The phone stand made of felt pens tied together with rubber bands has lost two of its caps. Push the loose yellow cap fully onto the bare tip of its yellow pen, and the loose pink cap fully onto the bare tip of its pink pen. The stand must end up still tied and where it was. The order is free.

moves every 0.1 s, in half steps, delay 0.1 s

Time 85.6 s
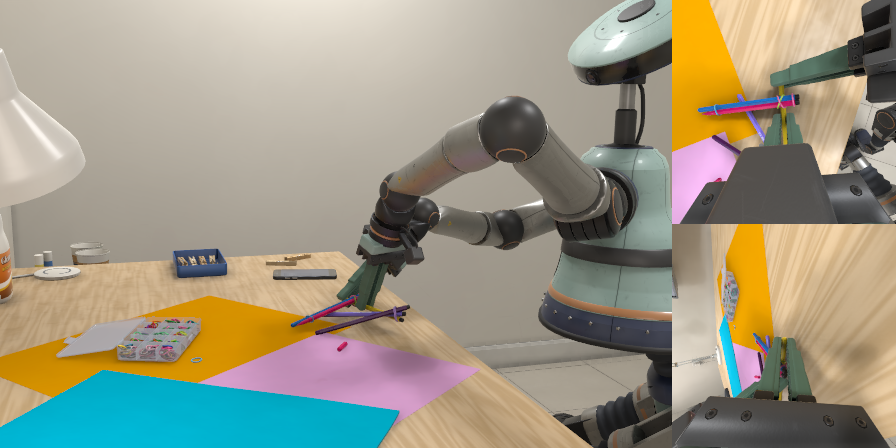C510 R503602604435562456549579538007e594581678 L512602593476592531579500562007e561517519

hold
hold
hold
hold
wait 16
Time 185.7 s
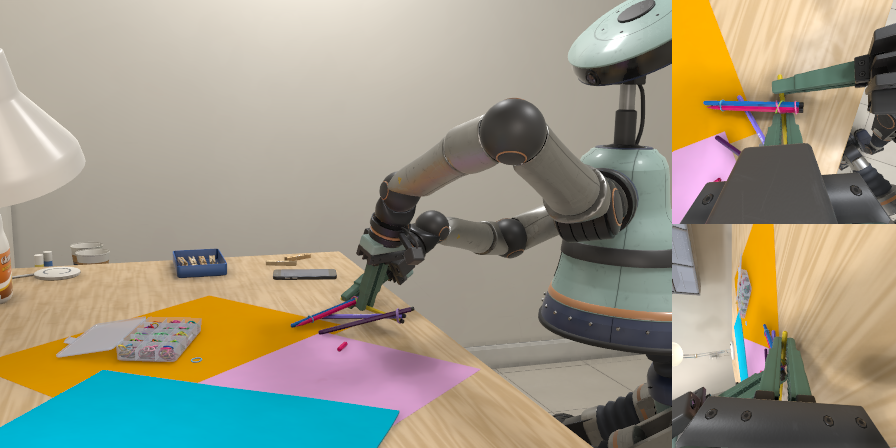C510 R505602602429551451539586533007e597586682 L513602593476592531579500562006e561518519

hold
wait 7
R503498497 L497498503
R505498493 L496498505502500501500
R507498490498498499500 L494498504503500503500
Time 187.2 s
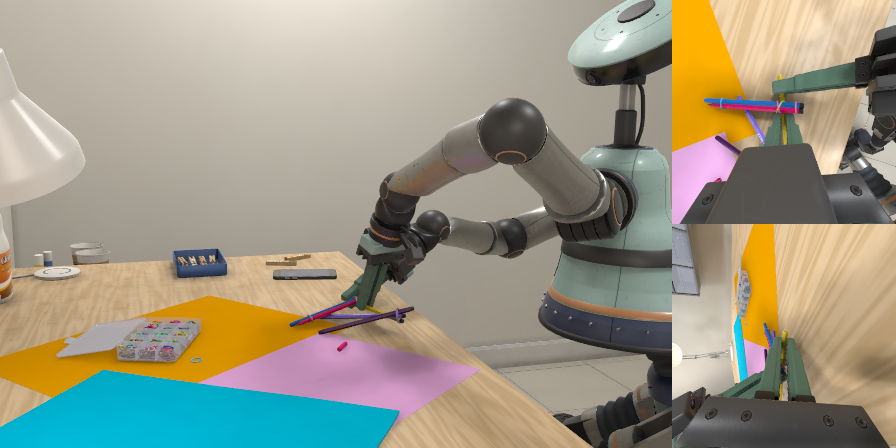C510 R505602602429551452539586533007e597586681 L512602593476592531579500562006e561518519

hold
hold
L490496509
hold
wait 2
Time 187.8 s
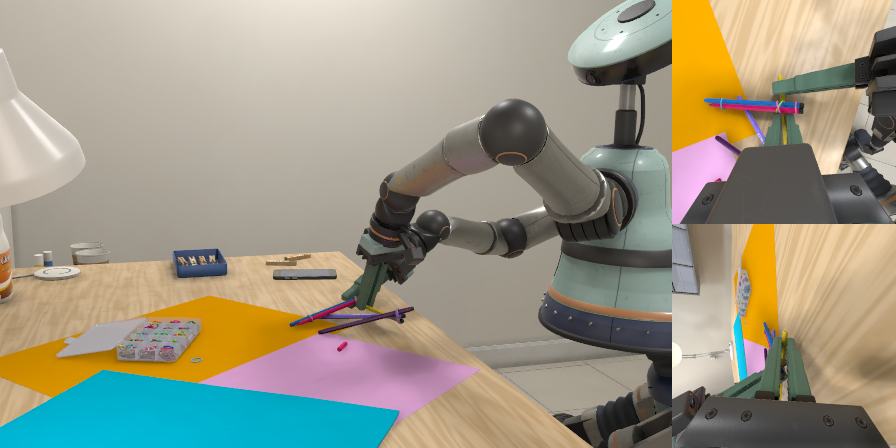C510 R505602602429551452539586533007e597586681 L512602593476592531579500562006e561518518

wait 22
R511496481
R513494480 L489494510505500504500
R514494478496494498500 L488494512
R515494476 L488494512507500505500
R516494474496492500500
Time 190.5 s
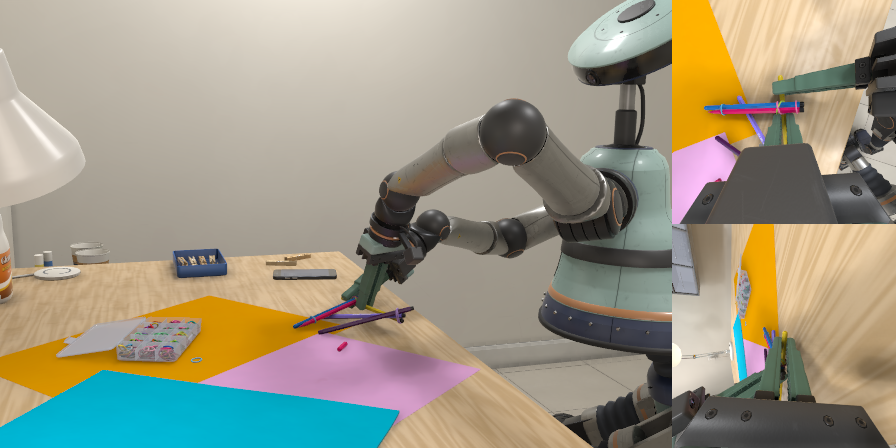C510 R505602602429551452539586533007e597586681 L512601594476592531579500562006e560518519

hold
hold
L486494511
hold
hold
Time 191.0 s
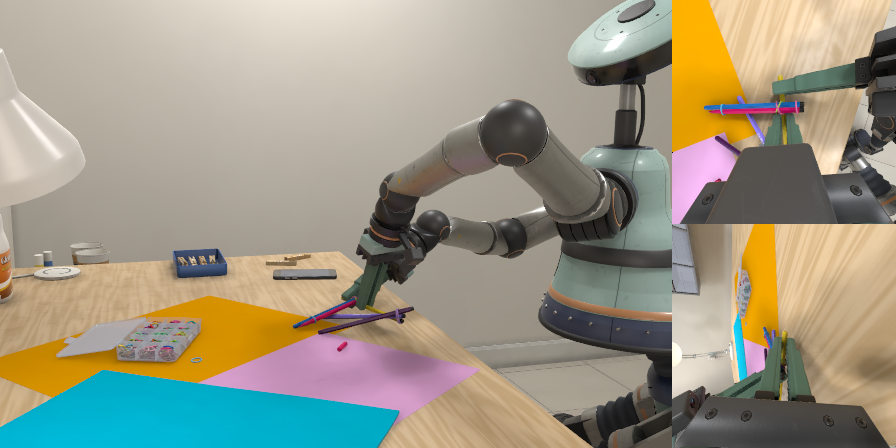C510 R505602602429551452539586533007e597586681 L512601594476592531579499562006e561518518

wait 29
R517494472
R517494470 L485492513
R520494469495490498500 L485492515508500508500
R520494469
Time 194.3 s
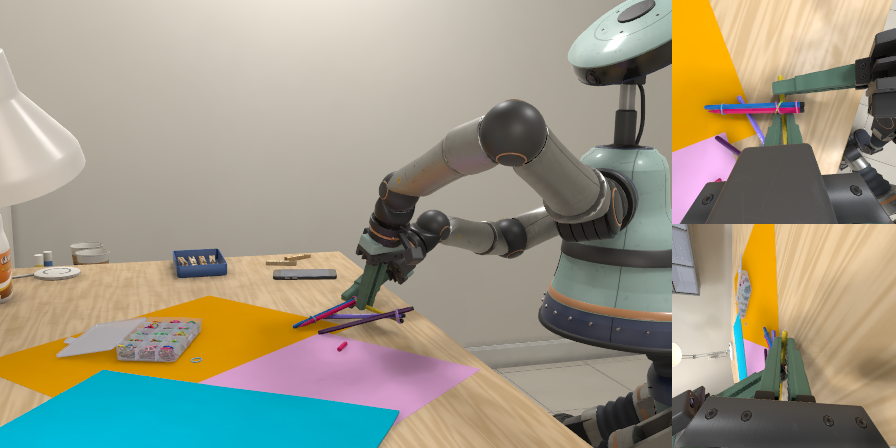C510 R505602602429551452539586533007e597586681 L512601594476592531579500562007e561518518

L485492515
R517494472
hold
R517494472
hold
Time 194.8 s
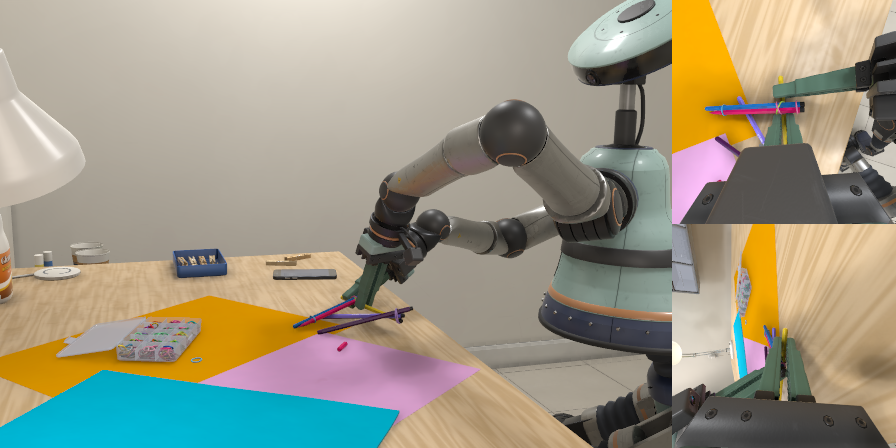C510 R506602602429551451539586533007e596586681 L512601594475592532579500562006e561518518

hold
hold
hold
hold
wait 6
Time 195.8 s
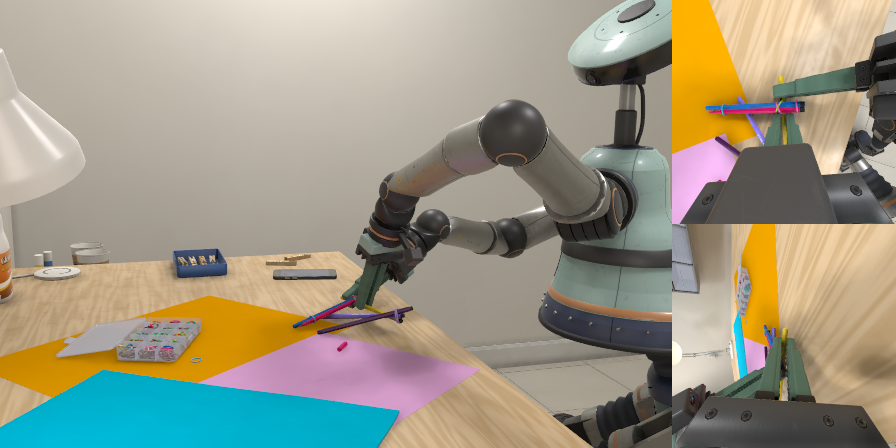C510 R506602602429551451539586533007e596586681 L512601594475592532579500562006e561518518

hold
hold
hold
hold
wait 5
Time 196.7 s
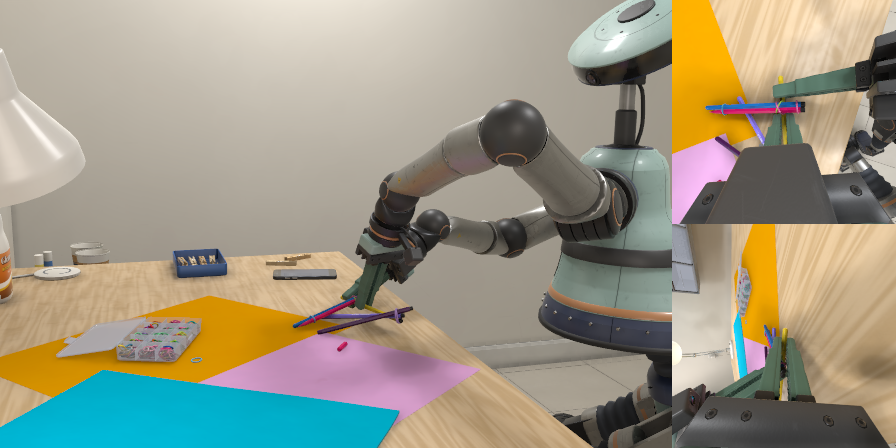C510 R506602602429551451539586533007e596586681 L512601594475592532579500562006e561518518

hold
hold
hold
hold
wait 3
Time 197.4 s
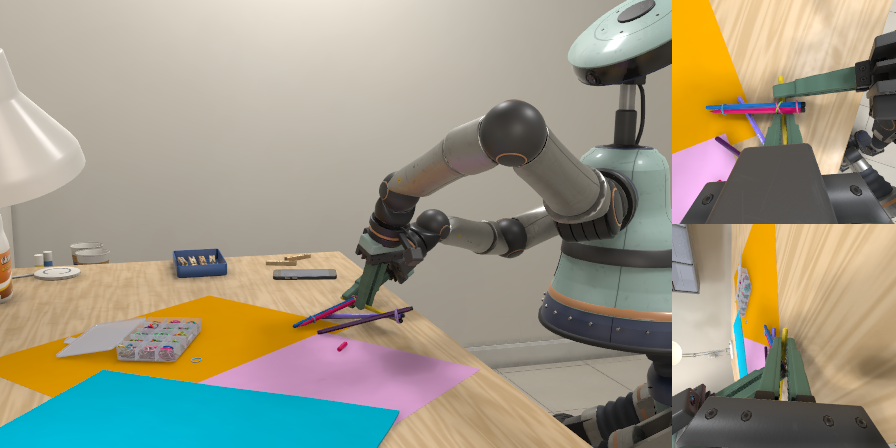C510 R506602602429551451539586533007e596586681 L512601594475592532579500562006e561518518

hold
hold
hold
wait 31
R516496474496494498500 L489494510505500504500
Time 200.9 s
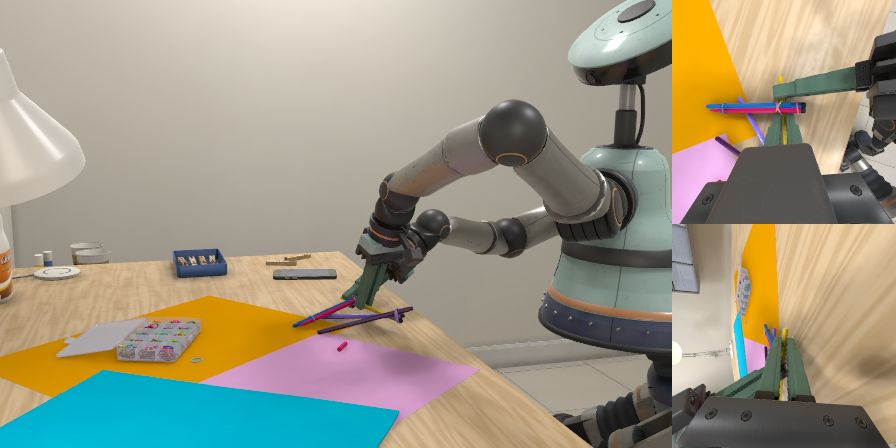C510 R506602602429551451539586533007e596586681 L512601594475592532579500562006e561518518

R514498478496496500500 L492496508503500503500
R513498481497496501500 L496498505502500501500
R507500488498498499500 L496498505
R503500493 L497500503502500501500e500492504
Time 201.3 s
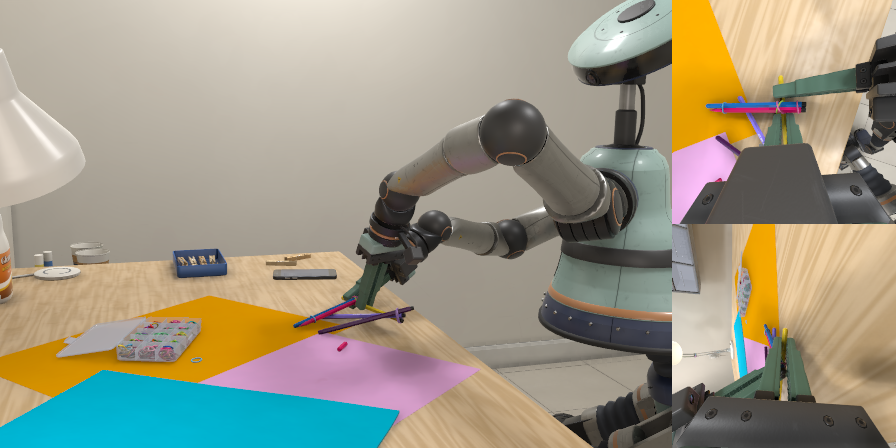C510 R506602601429551451539586533007e597587681 L512601593476592531579500562006e561518518

R502500496 L498500504e499492506
R501500498497500501500 L499500502e501496503
R501500498 L500500500500500500500
R501500498500500500500
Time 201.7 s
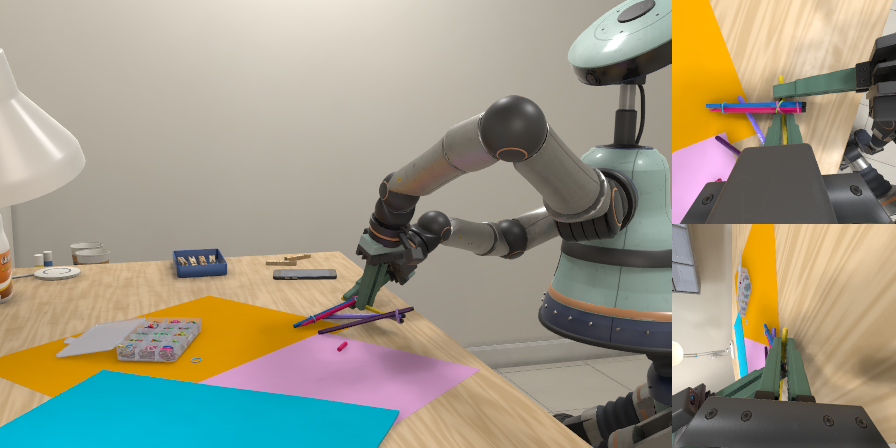C510 R506602601429550451539586532007e597587681 L512602593476592531579500562006e561517519

hold
hold
hold
hold
hold
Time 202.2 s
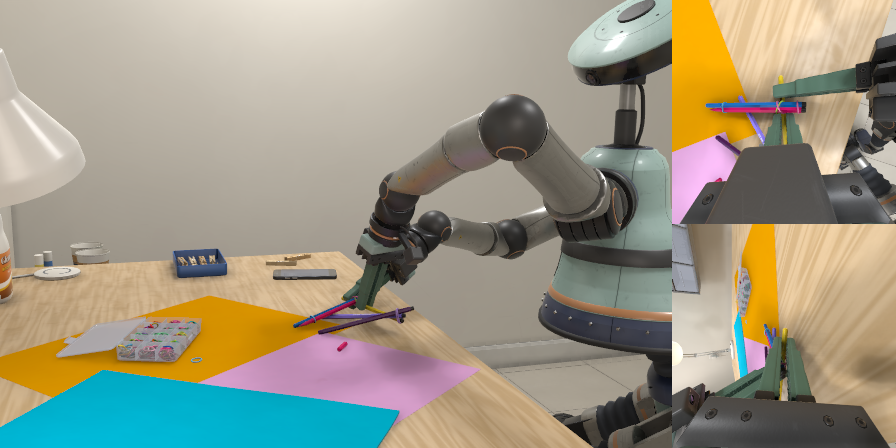C510 R506602601429551451539586533007e597587681 L512601593476592531579500562006e561517519

hold
hold
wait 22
R500502500 L500500500500500500500
R499502502
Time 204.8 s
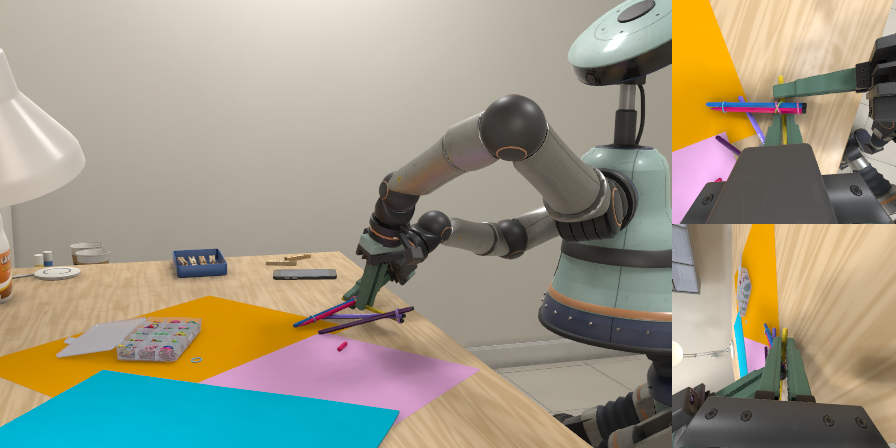C510 R506602601429551451539586533007e597587681 L512601593476592531579500562006e561517519

R496502505500502500500
hold
hold
L503500499
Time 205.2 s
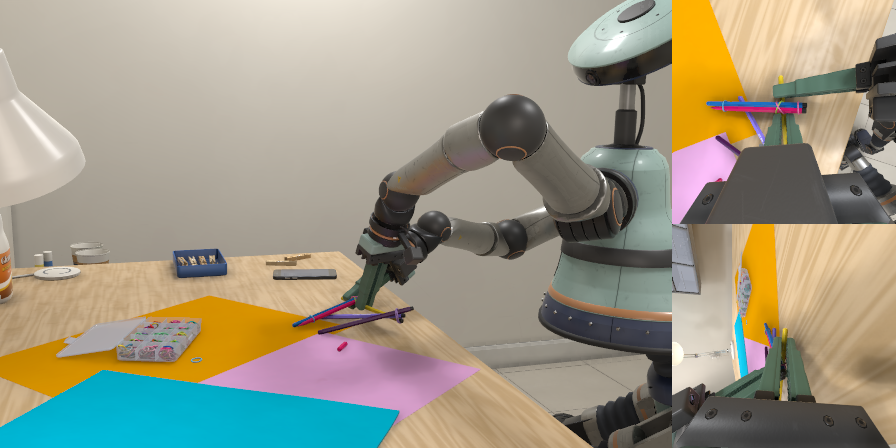C510 R506602601429550451539586532007e597587681 L512601593476592531579500562006e561516519

hold
hold
hold
hold
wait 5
